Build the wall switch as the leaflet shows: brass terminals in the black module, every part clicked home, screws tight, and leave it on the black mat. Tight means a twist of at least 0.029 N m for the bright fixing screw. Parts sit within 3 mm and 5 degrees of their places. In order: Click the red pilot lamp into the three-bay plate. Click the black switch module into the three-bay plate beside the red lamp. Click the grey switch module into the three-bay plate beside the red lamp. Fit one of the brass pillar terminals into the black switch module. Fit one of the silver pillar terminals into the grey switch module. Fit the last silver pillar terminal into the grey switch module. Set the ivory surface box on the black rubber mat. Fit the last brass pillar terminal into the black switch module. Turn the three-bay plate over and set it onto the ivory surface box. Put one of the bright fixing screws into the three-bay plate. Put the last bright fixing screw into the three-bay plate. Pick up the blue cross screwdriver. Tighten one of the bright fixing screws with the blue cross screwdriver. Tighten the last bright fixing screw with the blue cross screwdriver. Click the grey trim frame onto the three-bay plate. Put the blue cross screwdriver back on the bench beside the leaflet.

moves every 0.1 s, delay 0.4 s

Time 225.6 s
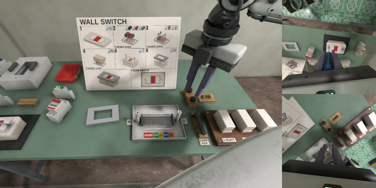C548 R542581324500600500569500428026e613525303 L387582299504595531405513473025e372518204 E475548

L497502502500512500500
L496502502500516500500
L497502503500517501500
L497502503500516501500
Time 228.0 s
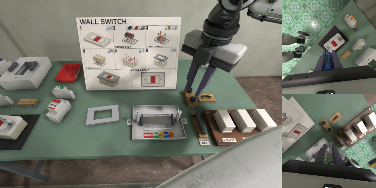C548 R542581324500600500569500428026e613525303 L388581306500600500420500560025e380513231 E475548

hold
L500492500
L499483500500496499500
L495484500500478500500
L490494500500458500500e502493500
L488499501500450500500e502493500
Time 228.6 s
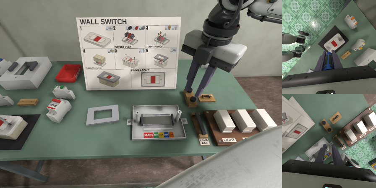C548 R542581324500600500569500428026e613524303 L388580306500600500420500559025e380512231 E475548

L488499502500449500500e502495500
L488498502500448500500e503494501
L488498501500448500500
L488498501500449500500
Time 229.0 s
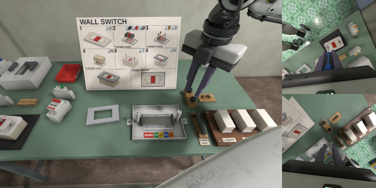C548 R542581324500600500569500428026e613524303 L385576306500600500402500521025e381509231 E475548

L488499501500449501500
L488499501500449501500
L488499501500448500500
L489499501500448500500
